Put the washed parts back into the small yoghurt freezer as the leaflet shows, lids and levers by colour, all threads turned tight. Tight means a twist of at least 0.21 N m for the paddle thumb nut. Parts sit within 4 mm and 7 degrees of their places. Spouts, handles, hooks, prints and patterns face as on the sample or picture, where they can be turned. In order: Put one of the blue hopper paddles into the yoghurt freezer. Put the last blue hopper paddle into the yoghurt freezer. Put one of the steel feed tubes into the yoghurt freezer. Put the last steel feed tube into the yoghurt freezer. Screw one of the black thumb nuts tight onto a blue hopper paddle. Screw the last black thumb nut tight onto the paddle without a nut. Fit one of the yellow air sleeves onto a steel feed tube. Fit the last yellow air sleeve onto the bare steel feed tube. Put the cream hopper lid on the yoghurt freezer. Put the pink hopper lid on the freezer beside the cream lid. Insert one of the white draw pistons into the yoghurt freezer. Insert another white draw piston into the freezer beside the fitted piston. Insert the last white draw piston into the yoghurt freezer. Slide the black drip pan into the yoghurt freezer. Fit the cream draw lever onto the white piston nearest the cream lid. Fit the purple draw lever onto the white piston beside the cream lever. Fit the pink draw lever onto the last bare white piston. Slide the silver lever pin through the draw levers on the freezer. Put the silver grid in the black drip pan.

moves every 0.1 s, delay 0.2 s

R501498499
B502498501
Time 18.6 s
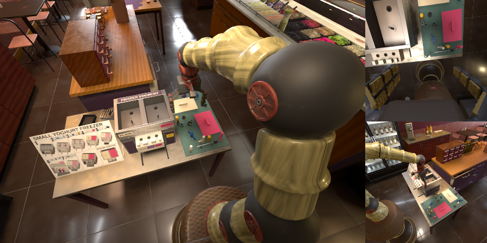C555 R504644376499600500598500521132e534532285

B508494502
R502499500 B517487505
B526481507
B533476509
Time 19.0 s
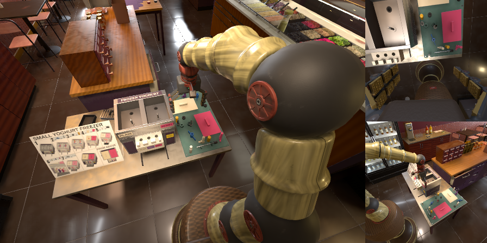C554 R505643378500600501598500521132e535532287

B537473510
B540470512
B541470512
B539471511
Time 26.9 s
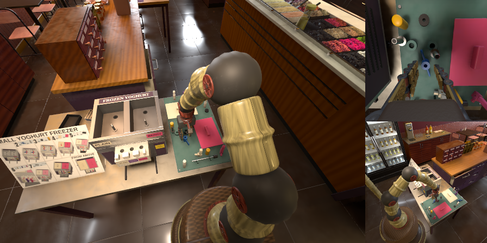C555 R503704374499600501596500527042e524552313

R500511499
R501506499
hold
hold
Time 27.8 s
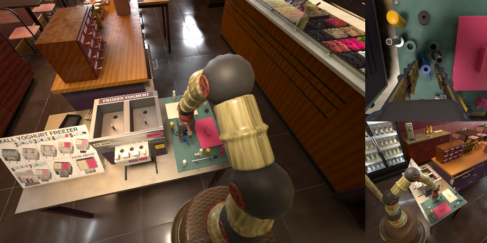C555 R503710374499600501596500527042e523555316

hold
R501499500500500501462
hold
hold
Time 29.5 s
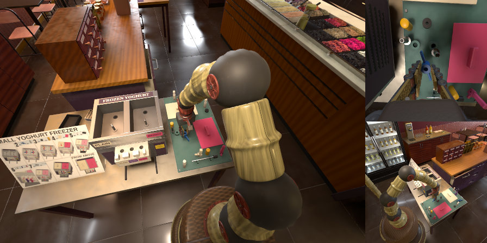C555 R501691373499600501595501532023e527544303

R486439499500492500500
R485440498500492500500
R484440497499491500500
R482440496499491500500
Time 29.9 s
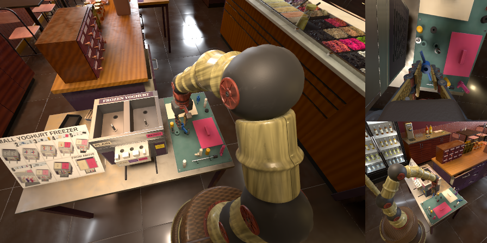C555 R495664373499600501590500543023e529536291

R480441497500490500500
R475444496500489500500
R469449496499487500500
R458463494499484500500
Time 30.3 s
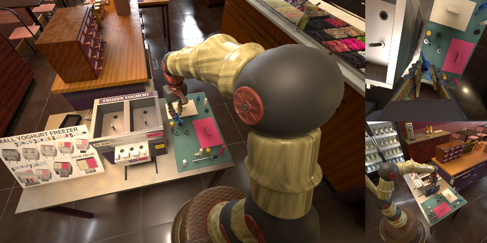C555 R488644371499600501584500554023e530532283

R449477492500481500500
R442488490500479501500
R441492489500479501500
R441495489500480501500
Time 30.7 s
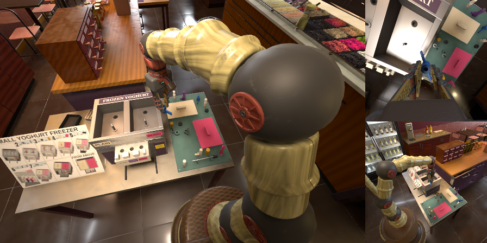C555 R470631369500600501570499572023e524533284

R441495489500480501500
R441497489500480501500
R442499490500480501500
R442503491500481501500
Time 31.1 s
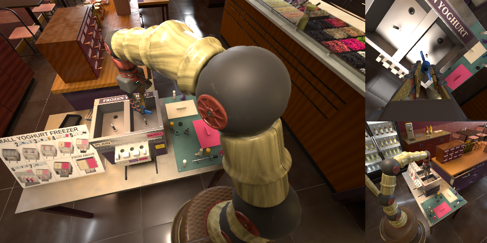C555 R446629364500600500547500588023e514536289

R442506492500481501500
R446515493500481501500
R454523495500482502500
R473528497500487502500
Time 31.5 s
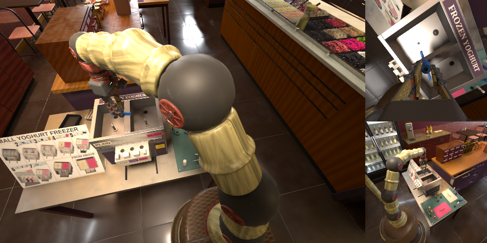C555 R423631361500600500521499598023e500543294

R490525499500493501500
R500515499500497501500
R502505499
hold
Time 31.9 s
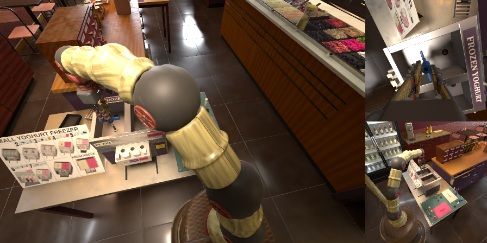C555 R413642360500600500506500600023e494547296

hold
hold
R501499498
R501500496
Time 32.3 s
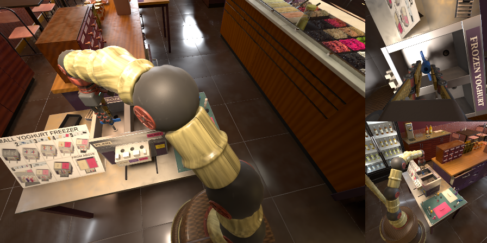C555 R413643360499600500505500600023e494547297

R501501496
R501503497
R501504498
R501505498
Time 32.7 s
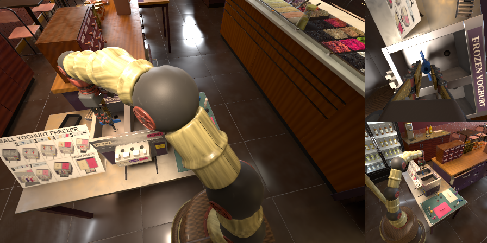C555 R413643359499600500505500600023e494547296

R502504499
R502504499
R502503499
R501504499
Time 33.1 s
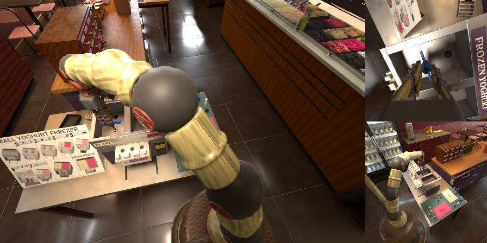C555 R413646359499600500505500600023e494548296

R501504499
R501504499
R501503499
R501504499
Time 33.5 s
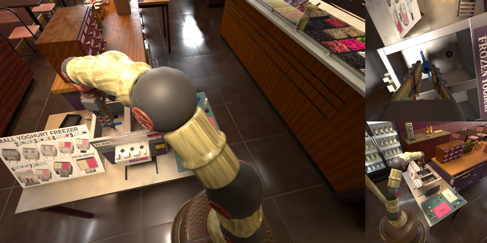C555 R413648359499600500505500600023e493548297

R501504499
R501504499
R501504499
R502504499
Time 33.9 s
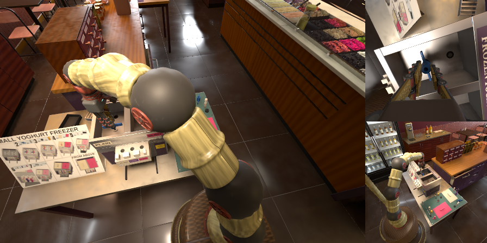C555 R413651359499600500505500600023e493549297

R501504499
R501503499
R501504499
R501504499
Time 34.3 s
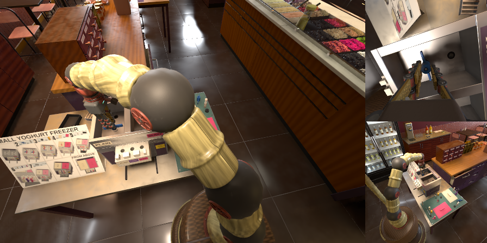C555 R413653359499600500505500600023e492549297

R501504499
R501504499
R501503499
hold
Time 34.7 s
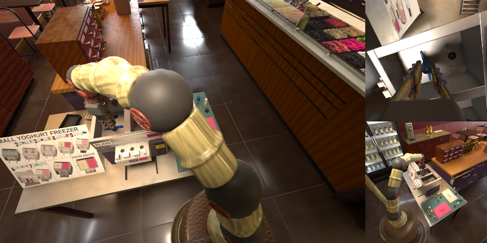C555 R413655359499600500505500600023e492550298

hold
R501498499
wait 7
R501498499500500500513
hold
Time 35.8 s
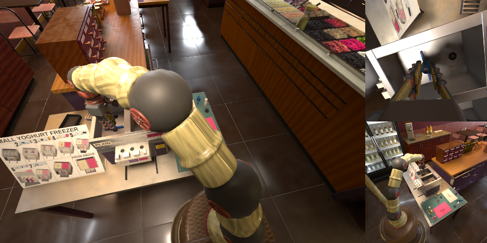C555 R413656359499600500505500600023e492550298

hold
hold
hold
hold
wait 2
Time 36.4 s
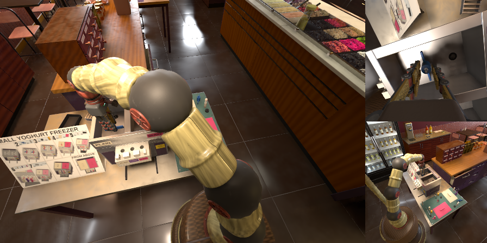C555 R413656359499600500505500600036e492550298

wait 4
R502498499
hold
hold
hold
R502486499500500501506
R504473502
R514461512500499500500
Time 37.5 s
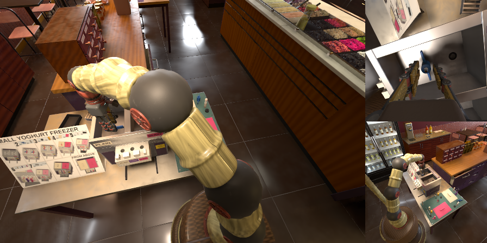C555 R413656359499600500505500600036e492550298

R526461521500498500500
R536465530500497500500
R541472533500497500500
R544479534500498499500
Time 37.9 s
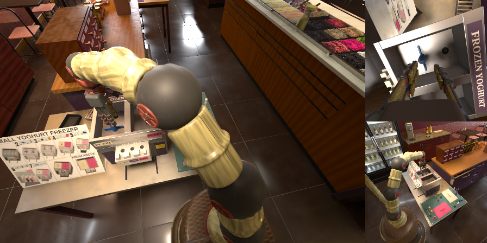C554 R419642365498600500503500600042e499545298

R546485534500498499500
R548490534500498499500
R549494534500498500500
R549498534500498500500
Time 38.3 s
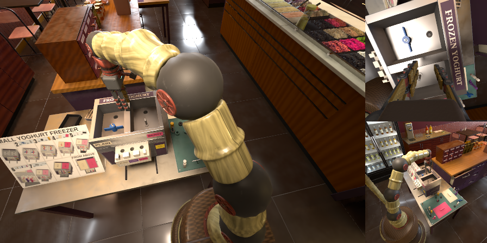C555 R436635379499600500500500600042e506544302

R549501534
R549504534501498499500
R548507534
R547511534501498499500
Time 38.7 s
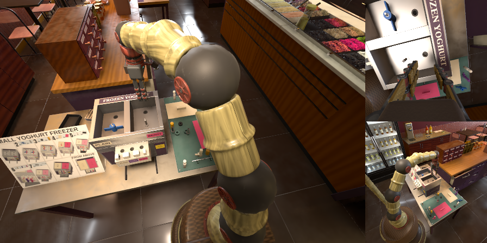C555 R455635393498600499498501600042e513544307

R546515533
R543521533500499500500
R539527532500499500500
R536533532
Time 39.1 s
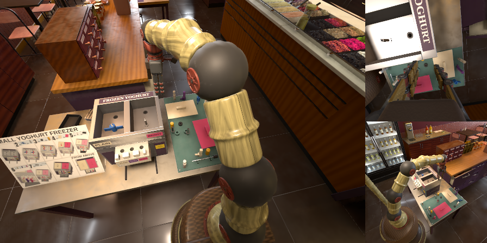C555 R474640407499600500495500600042e518547315

R534535532501499499500
R533537531
R533536531501499500500
R534536530
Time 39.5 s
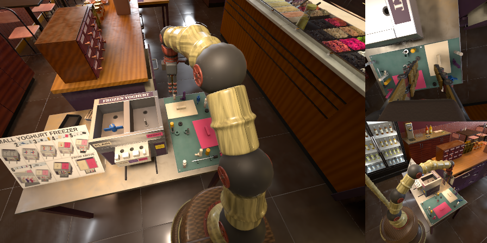C555 R488654420499600499494501600042e521556326

R535535531
R535535531
R534535531501499500500
R534535531
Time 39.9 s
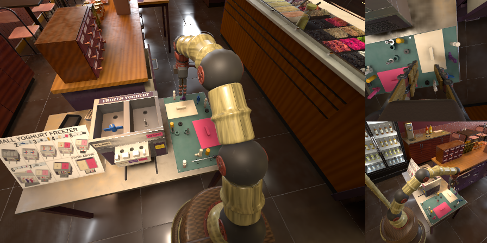C555 R501669433499600499493501600042e525566338

R534535531
R535535531
R535535531502499500500
R533534530
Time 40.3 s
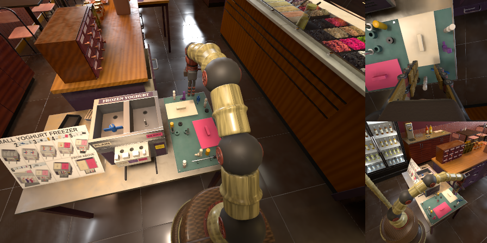C555 R514684446499600499492501600042e531581350

R529533527
R520530518
R511525509
R503513502
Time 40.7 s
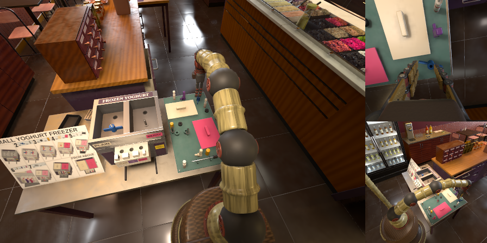C555 R527698458499600500491500600042e536597358

hold
R499498499
hold
hold
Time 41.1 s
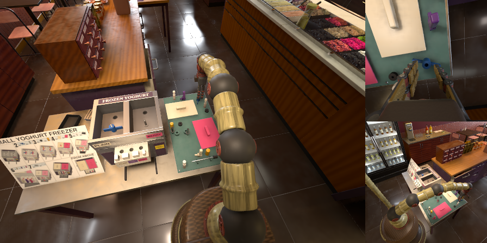C555 R528703459499600500491500600042e536599359

R500498499
hold
R499497498
hold
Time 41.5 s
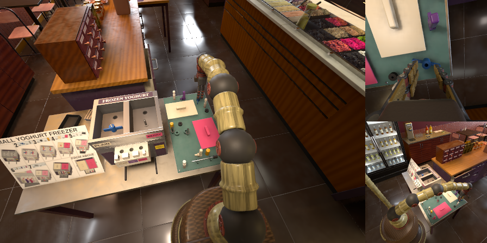C555 R528704459499600501491499600042e536599359

hold
hold
R499504499
R498510500
R498514500
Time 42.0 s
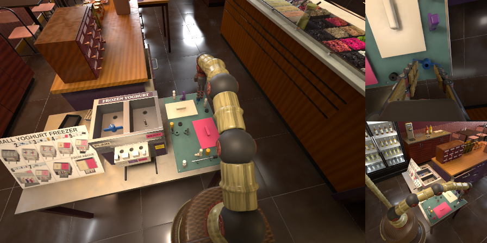C555 R528704459499600501491499600042e536600359

R499512499500499500500
R500507498
hold
hold
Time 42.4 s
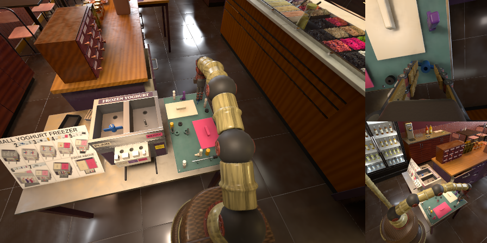C555 R527710459499600500490500600042e536603360

hold
hold
R500498499500500500460
R500498499500500500460
R500498498500500500460
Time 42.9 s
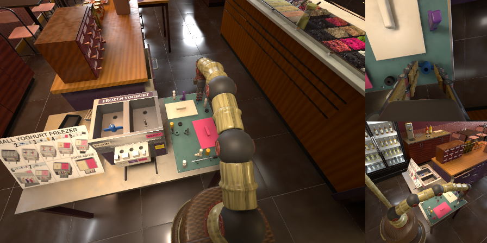C555 R527710460499600500490500600042e536603360

hold
R500498498500500500460
hold
hold
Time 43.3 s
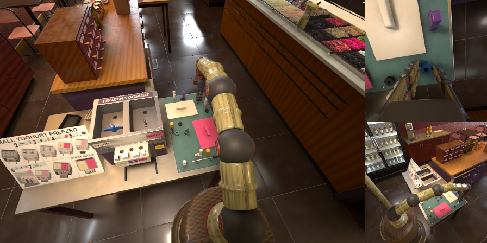C555 R527709459499600500490500600031e536603360

R501498499
hold
hold
hold
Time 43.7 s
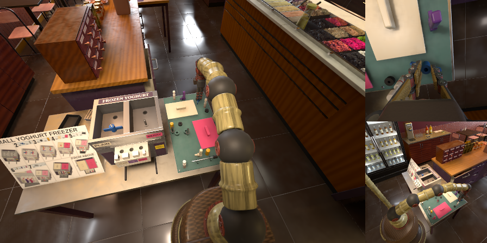C555 R527709460499600500490500600023e536603360

hold
R498487496500501500500
R496474493500503500500
R488462483501506500500
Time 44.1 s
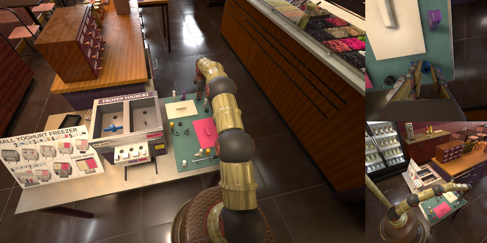C555 R528709459499600500490500600023e536603360

R481460473500509500500
R476459466500511499500
R475459465499511499500
R475461465499511500500
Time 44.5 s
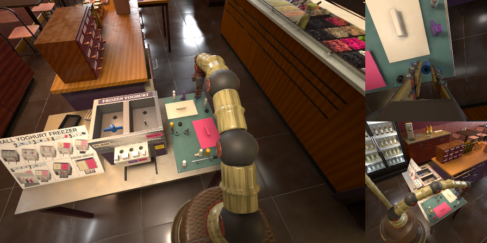C555 R522696452499600501500499600023e532585352

R474461465499511501500
R475461464498511501500
R474460464498511500500
R475460464499511500500
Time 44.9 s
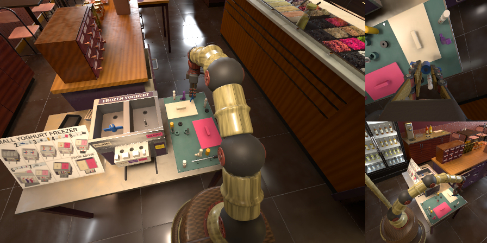C555 R512681438499600501515499599023e529569340

R475460464499510500500
R476460464499510500500
R476460465499511500500
R476460466499511500500
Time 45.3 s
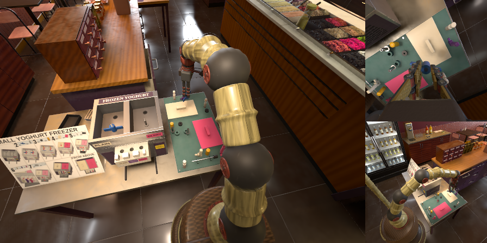C555 R502665424499600501530499596023e526556326

R476459466499511501500
R476459466499512501500
R476460465499513500500
R474462464499514500500
